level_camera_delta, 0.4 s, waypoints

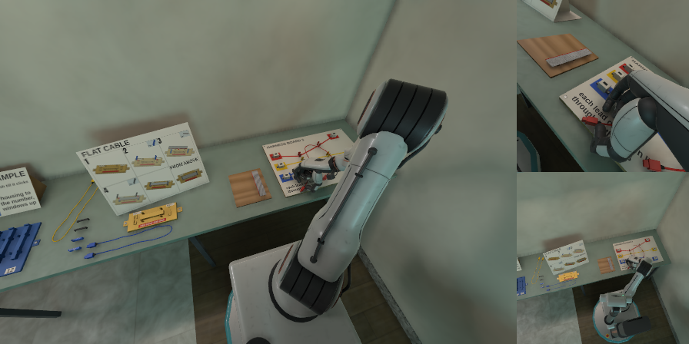R 216 767 521, -17 97 -17, -65 2 76, 15, tips 24 40 155, 25 92 157, 9 62 105, -14 58 93, -30 56 84. Base. Camera 1580, 0 78 62, 100 0 0

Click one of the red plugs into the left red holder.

R500498500500500500501t500500500i500500500m500500500r500500500l500500500
